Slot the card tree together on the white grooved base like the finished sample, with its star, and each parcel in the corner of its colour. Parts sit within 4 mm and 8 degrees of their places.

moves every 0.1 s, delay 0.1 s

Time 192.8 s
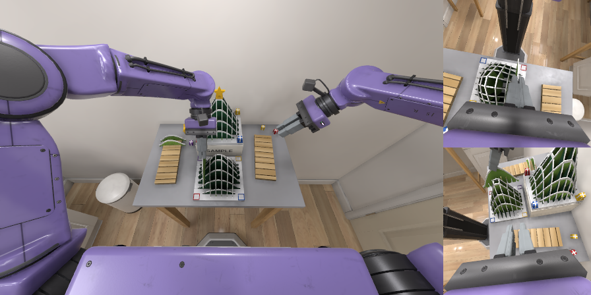C555 R552591336436576501501500600013e621530261 L487607320499582443400499501002e438522296 E500554

L500527500
L499525500
L500519500
L500513500
L500511500
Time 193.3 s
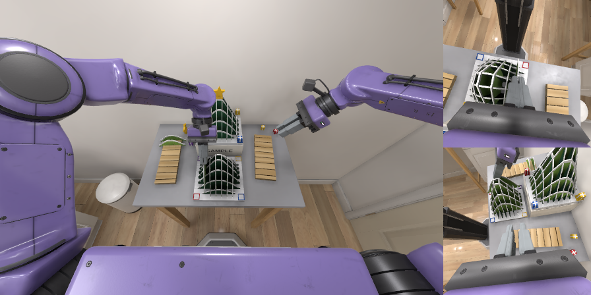C555 R552591336436576501501500600013e621530261 L487616320499582443400499501002e440526299 E500554

hold
hold
L500501500
hold
hold
L500500500500500500510
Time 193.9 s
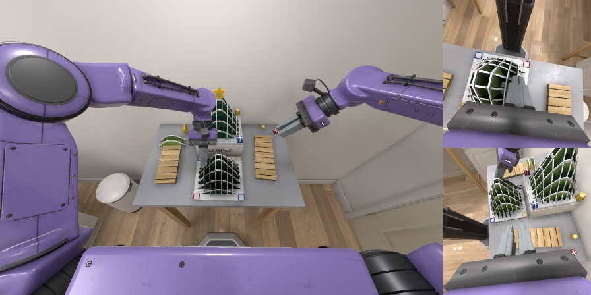C555 R552591336436576501501500600013e621530261 L487619320498582443400499501002e440527300 E500554

L500500500500500500508
hold
hold
L499497499
L498492499
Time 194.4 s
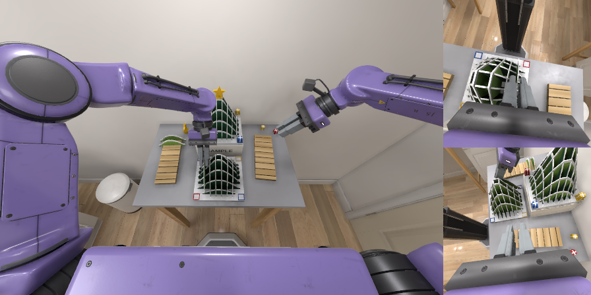C555 R552591336436576501501500600013e621530261 L486619320498582443400499501010e440527299 E500554

L497488499
L496489500
L495493500
L494498500
L494503500
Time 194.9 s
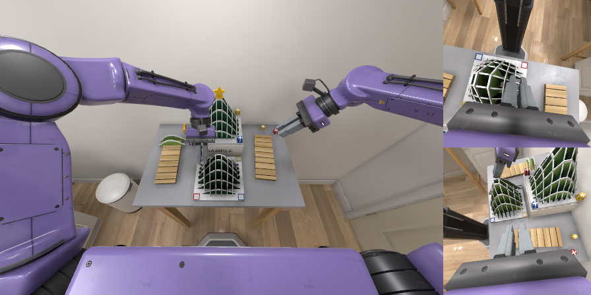C555 R552591336436576501501500600013e621530261 L485615320499582443400499501010e439525298 E500554

L496509500
L498513500
L500515500
L500517500
L500517500
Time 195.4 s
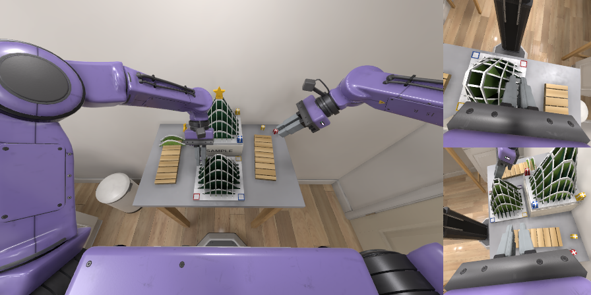C555 R552591336436576501501500600013e621530261 L484620320499582443400499501009e439527300 E500554

L500516500
L500514500
L500510500
L500506500
hold
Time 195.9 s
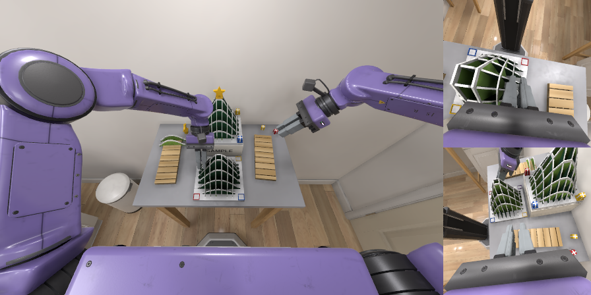C555 R552591336436576501501500600013e621530261 L484624320499582443400499502009e440529301 E500554

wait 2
L500489500e496496497
L499476501500499500500e493489492
L496465505500494500500e488484488
L491465509500489500500e485485488
L485475514500483500500
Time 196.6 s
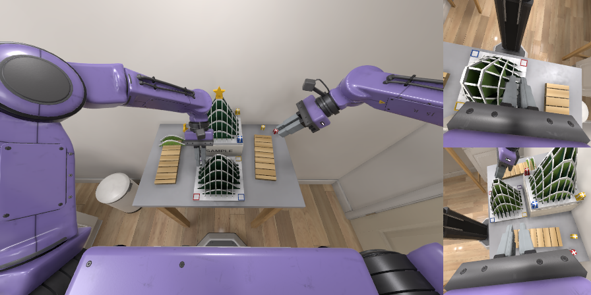C555 R552591336436576501501500600013e621530261 L483617321501582443400499498010e436525298 E500554

L482487518500480500504
L480498521500478500500
L480504522500477500500
L480508521500477500500
L479509521500477500500
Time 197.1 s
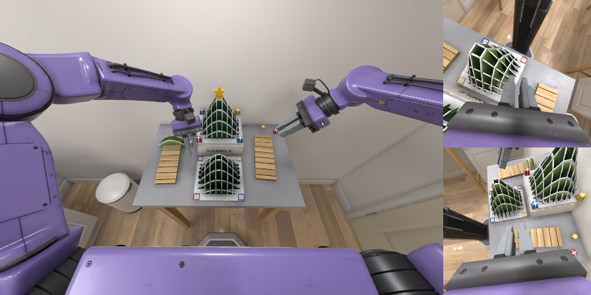C555 R552591336436576501501500600013e621530261 L475613329518583447406499467014e428524296 E500554

L479510521500477500500
L479509522500477500500
L480510522500477500500
L480510523500477501500
L479510523500477501500
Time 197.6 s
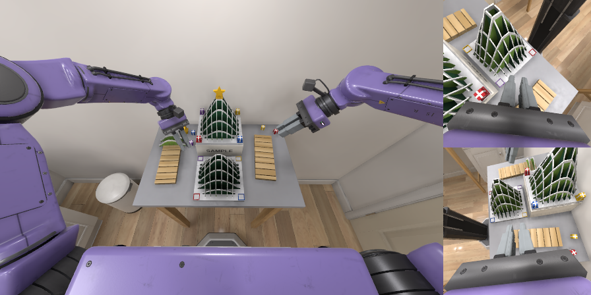C555 R552591336436576501501500600013e621530261 L466617339535582456423499436014e421527296 E500554

L479509523501477500500
L479509522501477500500
L479509523501477500500
L478509523500477500500
L479510523500477500500
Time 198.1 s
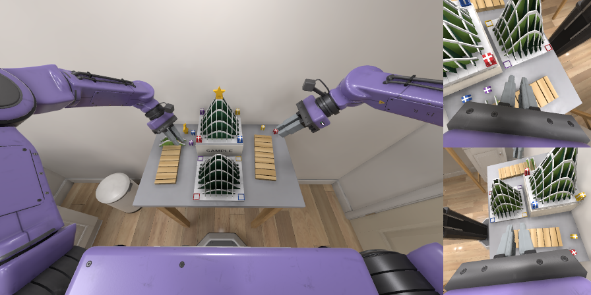C555 R552591336436576501501500600013e621530261 L457621349548583471450499414014e416530296 E500554

L478510523500477500500
L478509524501477500500
L477509524501477500500
L478509523501477500500
L479509521500479501500
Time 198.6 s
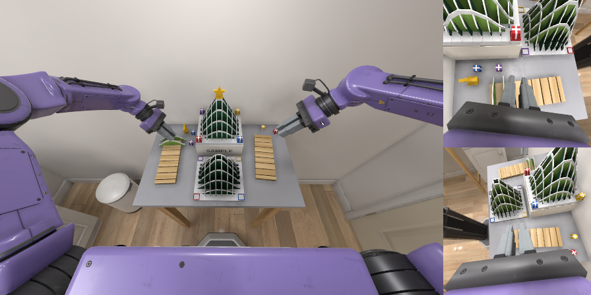C555 R552591336436576501501500600013e621530261 L448625359555583490482499402014e411533296 E500554

L482507518500482501500
L488505512500488500500
hold
hold
hold
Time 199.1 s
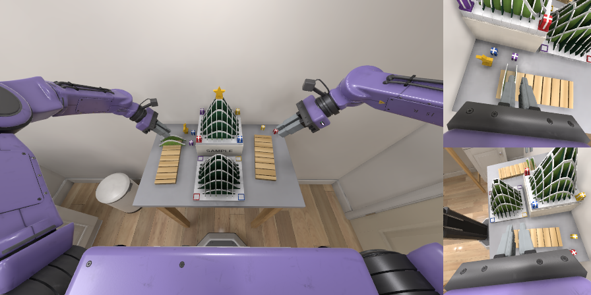C555 R552591336436577501501500600013e621530261 L442628365556583501503499400014e410534296 E500554

hold
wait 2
L501509500
L501519499
L501525499
L501523500
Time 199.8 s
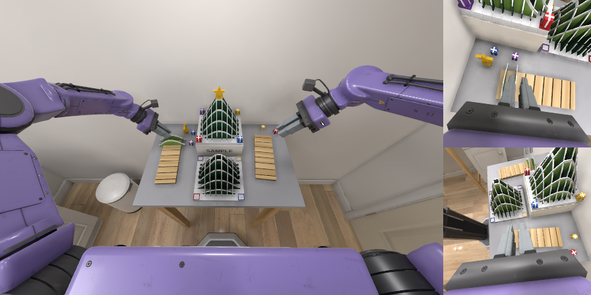C555 R552591336436576501501500600013e621530261 L442631365556583501503499400014e410537298 E500554

L500519500
L500515500
L500509499
L500504500
hold
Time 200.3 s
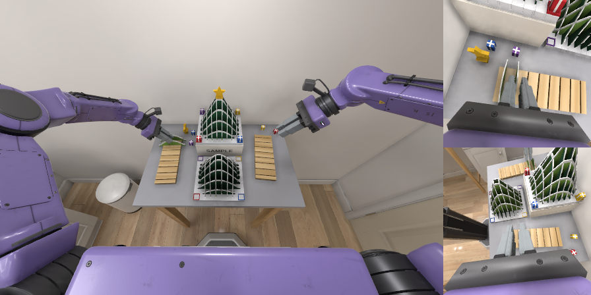C555 R552591336436577501501500600013e621530261 L443638365556583501503499400014e410540299 E500554

hold
hold
L500500500500500500487
hold
hold
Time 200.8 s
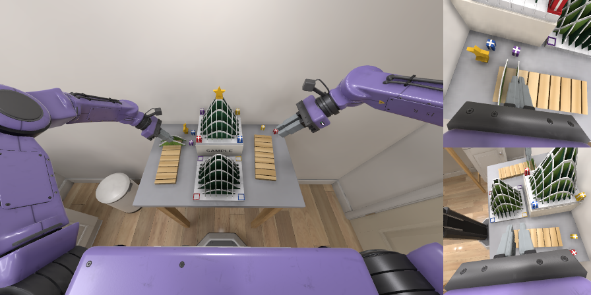C555 R552591336436576501501500600013e621530261 L442639365556583501503499400001e410540300 E500554

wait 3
L500488500
L500476499
L502463499500501500500
L505459497500502500500
L509456496500505500500e501479487
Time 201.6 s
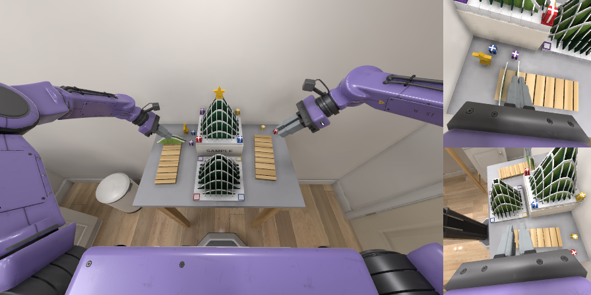C555 R552591336436577501501500600013e621530261 L443630365556583501502500400001e410536297 E500554

L512457493499507500500
L518458489499510500500
L523460486499514500500
L531462482500518500500
L537466478500521500500
